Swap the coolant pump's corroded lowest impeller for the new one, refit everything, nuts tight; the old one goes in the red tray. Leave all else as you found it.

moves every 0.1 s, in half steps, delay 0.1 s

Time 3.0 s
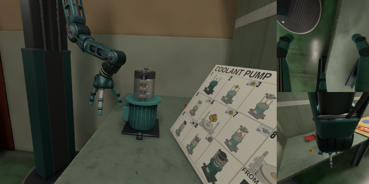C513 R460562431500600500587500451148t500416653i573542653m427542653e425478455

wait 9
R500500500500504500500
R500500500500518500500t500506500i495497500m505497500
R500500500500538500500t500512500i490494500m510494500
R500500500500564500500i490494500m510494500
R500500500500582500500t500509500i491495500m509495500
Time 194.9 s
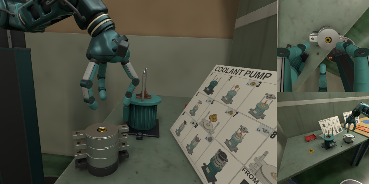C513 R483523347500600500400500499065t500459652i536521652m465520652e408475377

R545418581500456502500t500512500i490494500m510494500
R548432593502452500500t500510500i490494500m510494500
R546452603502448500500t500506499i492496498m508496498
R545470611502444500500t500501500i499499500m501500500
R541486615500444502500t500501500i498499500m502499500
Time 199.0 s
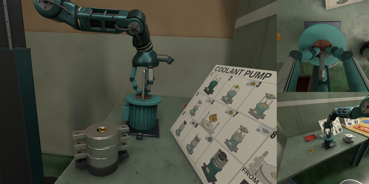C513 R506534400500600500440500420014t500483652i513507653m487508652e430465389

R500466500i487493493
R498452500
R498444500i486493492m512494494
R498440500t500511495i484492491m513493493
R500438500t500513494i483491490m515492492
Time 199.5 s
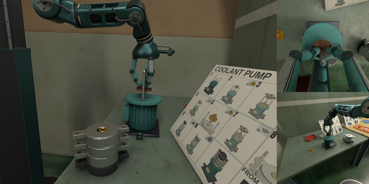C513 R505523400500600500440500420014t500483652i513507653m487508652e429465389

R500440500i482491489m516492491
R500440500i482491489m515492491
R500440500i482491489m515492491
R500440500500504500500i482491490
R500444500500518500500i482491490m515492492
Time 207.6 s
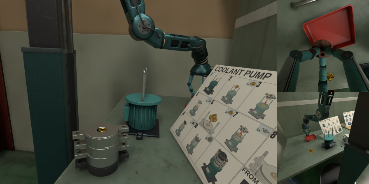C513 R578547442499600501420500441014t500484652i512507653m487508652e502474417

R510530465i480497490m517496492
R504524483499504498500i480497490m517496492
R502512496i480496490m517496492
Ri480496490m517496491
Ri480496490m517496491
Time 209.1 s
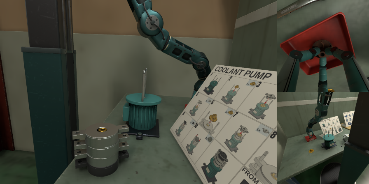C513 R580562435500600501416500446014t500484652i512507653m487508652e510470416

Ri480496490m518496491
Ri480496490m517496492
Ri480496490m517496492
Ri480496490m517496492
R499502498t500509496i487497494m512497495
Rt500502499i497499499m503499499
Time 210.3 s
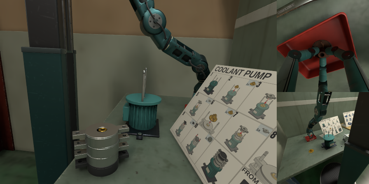C513 R580564435500600501416500446020t500480653i514508652m484509653e511470416

Rt500495500i512507500
hold
Ri501501500
Ri498499500
hold
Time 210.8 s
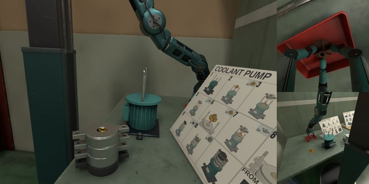C513 R580564435500600501416500446037t500474653i525514653m478513653e511470417

Ri497498500
hold
hold
R501496502i498499500
R501486502i498499500
R500476500497500500500
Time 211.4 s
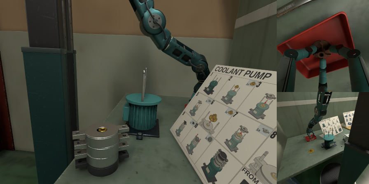C513 R580564435500600501416500446035t500474653i523513653m478513653e510470416

R499464498i501500500
R499462498
R500466500
R500476500
hold
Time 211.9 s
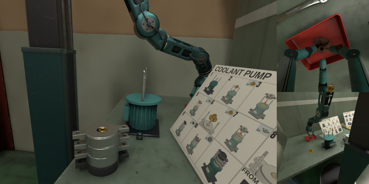C513 R580555435500600500416500446036t500474653i523513653m478513653e504473416

hold
hold
hold
R486500509500496500500
R470500517500492500500
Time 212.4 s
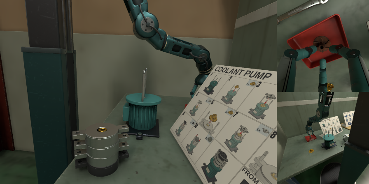C513 R579554436500600500417500445036t500474653i523513653m478513653e503473416

R451500528500486500500
R434500540500482500500
R416502547500478500500
R405502551501476502500
R399502551501474502500
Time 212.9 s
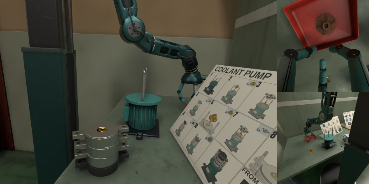C513 R561554446500600500427500432036t500474653i523513653m478513653e487478415

R395502546500472500500
R393502537500472500500
R391500532501470502500
R390500524501470502500
R395502518501472502500
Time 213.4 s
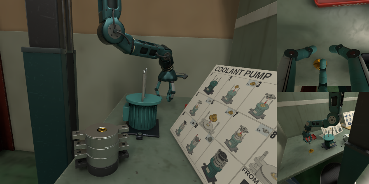C513 R532555456500600499447500415036t500474653i523513653m478513653e468480409

R408502512501476502500
R424502509501480502500
R445502507501486502500
R464502504501490502500
R483500501
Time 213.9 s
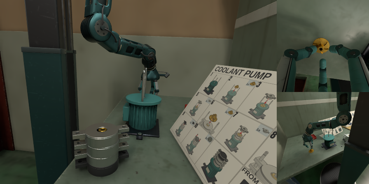C513 R514555458500600500462500407036t500474653i523513653m478513653e459479401

hold
hold
hold
hold
R500514503
R500526506500498500500
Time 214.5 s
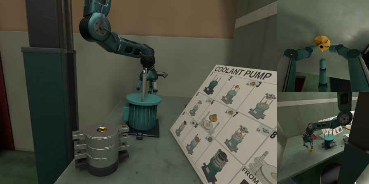C513 R514556459500600500463500407036t500474653i523513653m478513653e459479401

R500536506
R500538503
R500534500
R500524500
R500512500
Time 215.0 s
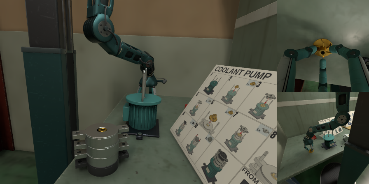C513 R514564459500600500463500407036t500474653i523513653m478513653e462480403

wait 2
Rt500503500i497498500m503498500
Rt500506500i495497500m505497500
hold
Rt500506500i495497500m505497500
Rt500505500i495497500m505497500
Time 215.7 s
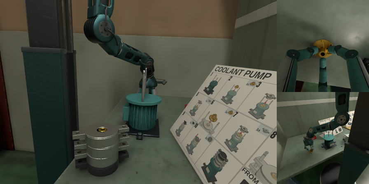C513 R514565459500600500464500407026t500479653i519511653m482511653e462480403

Rt500505500i495497500m505497500
Ri495497500m505497500
Rt500500499i499499500m505497500
Rt500504498i495497497m504498497
Rt500509496i489494494m510494494
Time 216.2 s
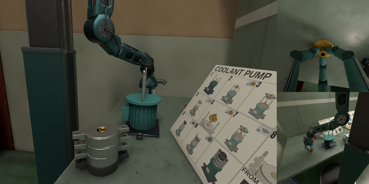C513 R514565459500600500464500407015t500484652i514508653m487508653e462480403

Rt500511495i487492492m512493492
Ri488493493
R500498500
R500484500t500509496
R500468500
R500450500
R500442500t500510495i487492493
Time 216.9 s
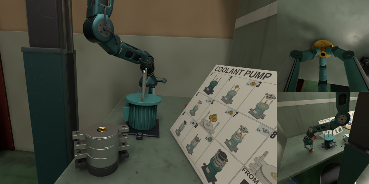C513 R514561459500600500463500407014t500484652i514508652m487507652e461479402

R500450500t500511495i486491492m514492492
R500466500t500513494i484491491m515491491
R500482500i484490491
hold
Ri484490490m516490490
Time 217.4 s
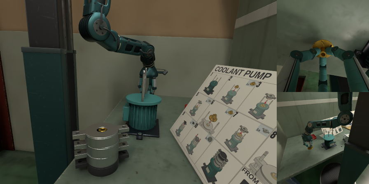C513 R513551459500600500463500407014t500485652i514508652m487507652e459479400

hold
hold
B495500498
B486500496
R499498498 B474500492
